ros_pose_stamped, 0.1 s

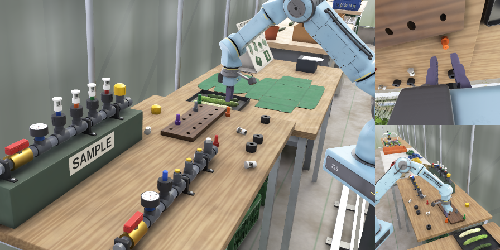R 367 -464 80, 0 1 -100, -71 -71 0, 24. Base. Camera 1078 882 571, -35 -86 -37, -93 36 5
pose: {position: {x: 0.3668, y: -0.4638, z: 0.0798}, orientation: {x: -0.924, y: 0.382, z: 0.003, w: 0.004}}
gripper: {position: 0.0240}
base: {forward: 0.0000, left: 0.0000, turn_left: 0.000}

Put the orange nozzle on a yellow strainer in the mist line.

pose: {position: {x: 0.3600, y: -0.4750, z: 0.0658}, orientation: {x: -0.924, y: 0.382, z: 0.003, w: 0.002}}
